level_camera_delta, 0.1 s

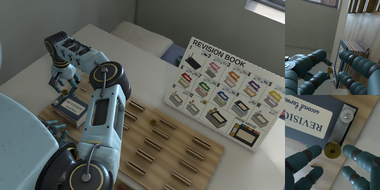R -225 809 688, 0 100 0, -99 0 17, 29, tips 18 -23 131, 19 23 131, -19 22 131, -19 -22 131. L -212 792 491, 53 10 85, 10 98 -18, 17, tips 19 17 131, 19 -16 131, -19 -16 131, -19 16 131. Base. Camera 897, 7 77 64, 100 -9 0

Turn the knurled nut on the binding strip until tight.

R490501499500434500501t500500500i500500500m500500500r500500500 L500500500500500500501t500500500i500500500m500500500r500500500 B500500500
